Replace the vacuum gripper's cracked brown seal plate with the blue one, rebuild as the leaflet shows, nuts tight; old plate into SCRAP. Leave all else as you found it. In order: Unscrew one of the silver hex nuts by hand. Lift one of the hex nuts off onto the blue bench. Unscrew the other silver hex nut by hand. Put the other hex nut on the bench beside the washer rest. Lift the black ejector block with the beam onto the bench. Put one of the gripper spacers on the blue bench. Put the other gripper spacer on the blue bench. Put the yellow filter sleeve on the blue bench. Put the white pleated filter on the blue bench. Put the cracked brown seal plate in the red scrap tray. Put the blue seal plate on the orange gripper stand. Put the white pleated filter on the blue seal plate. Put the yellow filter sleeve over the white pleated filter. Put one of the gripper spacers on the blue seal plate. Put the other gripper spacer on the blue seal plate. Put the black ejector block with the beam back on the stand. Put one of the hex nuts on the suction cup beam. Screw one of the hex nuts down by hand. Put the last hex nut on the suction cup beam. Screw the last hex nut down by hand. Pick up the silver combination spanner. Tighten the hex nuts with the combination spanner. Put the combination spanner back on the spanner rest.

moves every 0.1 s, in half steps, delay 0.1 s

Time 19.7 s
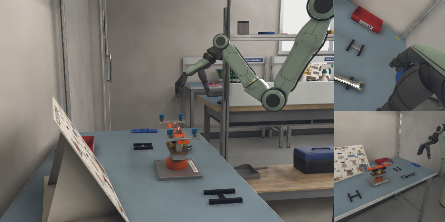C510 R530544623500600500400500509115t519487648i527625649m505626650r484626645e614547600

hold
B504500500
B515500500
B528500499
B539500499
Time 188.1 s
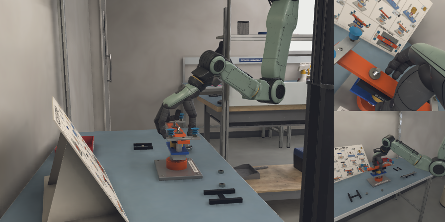C510 R507564518500600501401500488064t519514648i531597650m508598650r487548578e601535575

hold
hold
hold
R500490500
R500480500
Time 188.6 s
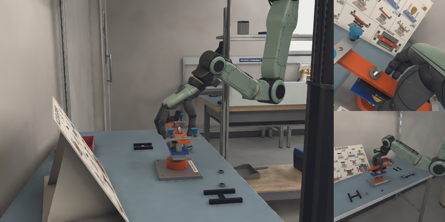C510 R507564518500600501401500488064t520515648i531597650m508598650r487548580e601535575

R500476500
R500480500
R500488500
hold
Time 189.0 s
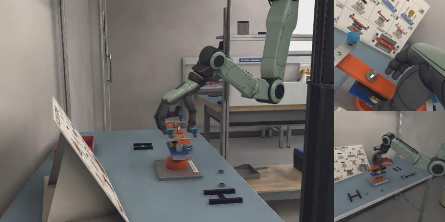C510 R507560518500600501401500488064t520515648i531597650m508598650r487549580e599535574

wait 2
Rt500499500i500502500m500499500
Rt499493501i497509501m499486494
Rt500484501i494518501m498465475
Rt500480500i491522499m499459453
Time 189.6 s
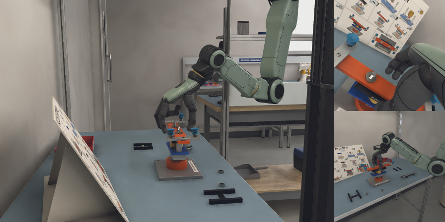C510 R507559518500600501401500488065t519513649i530601650m508594649r487549580e599535574

Rt501481498i493518497m501472450
Rt500487498i494509497m501489471
Rm501497490
Ri499501500m500500495
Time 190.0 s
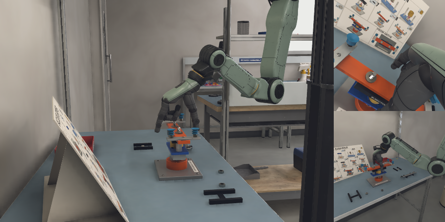C510 R507559518500600501401500488079t520490648i521624648m507552595r487549580e599535574

hold
hold
hold
R500490500t500508501i500497501
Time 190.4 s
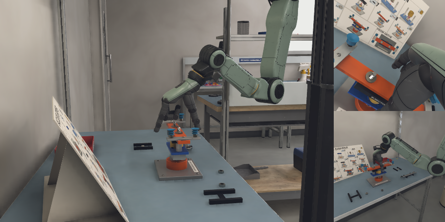C510 R507559518500600501401500488083t519487647i520625648m507552590r487549580e599535574

R500480500t500512501i499493501
R504466500t500513501i499490502
R511458498500498500500t500511500i500490500
R529462495t500511500i500490500
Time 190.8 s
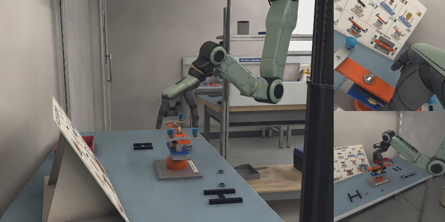C510 R507555518500600501401500488068t519498649i519618650m507552590r487549580e598535573

R548474491500496500500t500510499i500490500
R569488488500494500500t500510494i500490499
R584500486499494498500t501511486i500490493
R593510486499494498500t502510482i501490488
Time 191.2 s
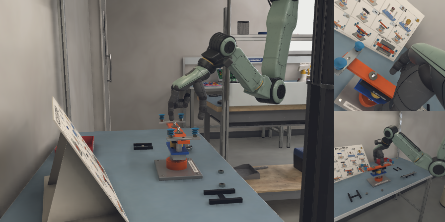C510 R517549516499600500401499485047t520512647i519605650m507552590r487549580e602536574

R591520485499492498500t502506488i502491484
R578540487t501505493i502491487
R563558489499496498500t501507498i502491493
R542578492499496498500t500507499i501490498
